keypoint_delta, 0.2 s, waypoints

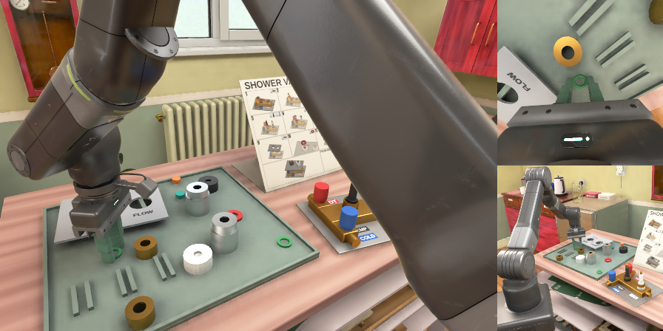R -241 397 429, 0 100 0, -7 0 -100, 29. Base. Camera 418, 1 45 89, 100 -3 0

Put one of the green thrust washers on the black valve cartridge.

R501489501500500494501500505 B500500500
